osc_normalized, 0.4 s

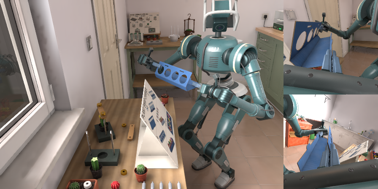R 405 -122 1038, 0 100 0, 85 0 53, 1. L 344 123 975, 1 -100 1, -93 -1 -37, 1. Base. Camera 1224 983 1475, -47 -78 -41, -84 54 -6

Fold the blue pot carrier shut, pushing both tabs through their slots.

[-0.033, 0.001, -0.012, 0.000, -0.140, -0.004, 0.99, 0.002, -0.001, 0.003, -0.002, 0.089, -0.001, 1.00, 0.000, 0.000, 0.000]
